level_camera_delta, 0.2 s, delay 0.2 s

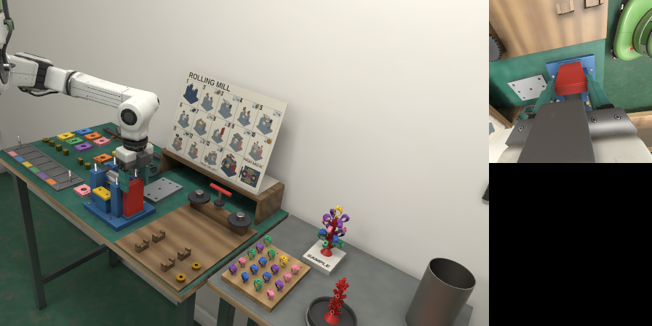R -251 603 969, -3 100 4, -61 1 -79, 60. Base. Camera 741, 6 46 89, 99 -12 0

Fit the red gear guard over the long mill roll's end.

R499501502498500499490 B500500500
